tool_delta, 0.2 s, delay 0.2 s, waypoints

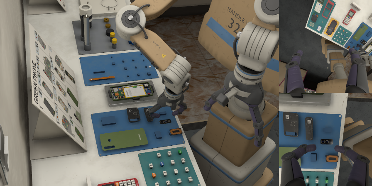R 160 1059 986, -5 98 19, 97 0 23, 45, tips 0 -31 130, 0 31 130. L 259 679 618, 0 100 0, -69 0 72, 126, tips 0 75 146, 0 -74 147. Base. Camera 1096, 4 69 72, 100 -6 0

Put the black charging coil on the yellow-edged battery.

R441527498500507500500t500500501i500500500 L499499500500500500500 B500500501
